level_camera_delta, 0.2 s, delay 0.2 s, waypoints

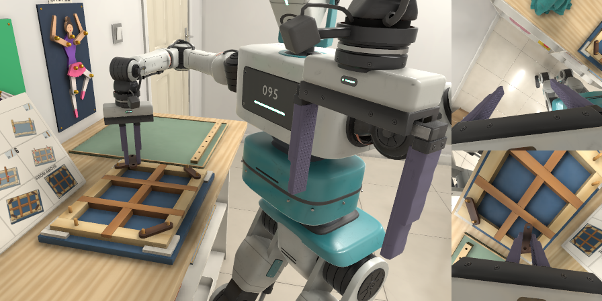R -256 452 918, 0 100 0, -95 0 -30, 21. L 138 224 339, 0 100 0, -53 0 85, 128. Base. Camera 537, 1 41 91, 100 -3 0

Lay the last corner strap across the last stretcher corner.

R457500353500479500479 L500500500500500500500 B500500500
